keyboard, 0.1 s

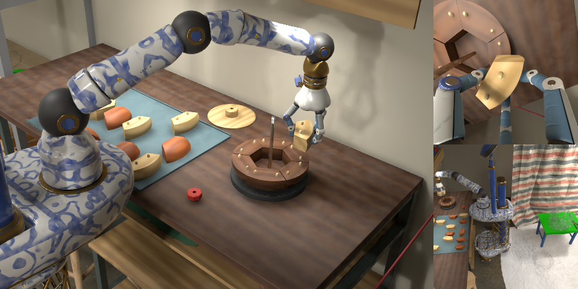R 258 766 1243, 1 100 1, 98 0 -21, 54, tips 0 -42 147, 27 16 145, -27 16 145. Base. Camera 918, 1 54 84, 100 -1 0

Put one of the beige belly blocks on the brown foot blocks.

> a1 s4 x15
